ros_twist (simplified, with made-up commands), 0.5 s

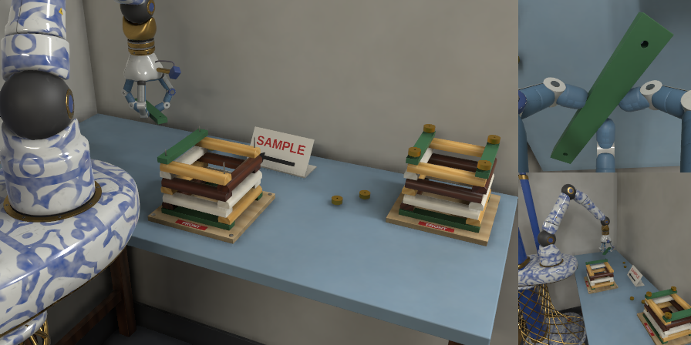R 457 198 935, 0 0 -100, -93 37 0, 29, tips 0 -25 132, 19 11 131, -17 11 132. Base. Camera -430 -826 1463, 70 55 -46, 61 -79 0

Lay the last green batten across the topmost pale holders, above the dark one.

twist: {linear: {x: -0.069, y: -0.235, z: 0.077}, angular: {x: 0.00, y: 0.00, z: -0.75}}
gripper: {position: 0.014}
thumb: {thumb_x: 0.000, thumb_y: 0.000, thumb_z: 0.000}
index: {index_x: 0.000, index_y: 0.000, index_z: 0.000}
middle: {middle_x: 0.000, middle_y: 0.000, middle_z: 0.000}
cmd_vel: {linear: {x: 0.000, y: 0.000}, angular: {z: 0.000}}
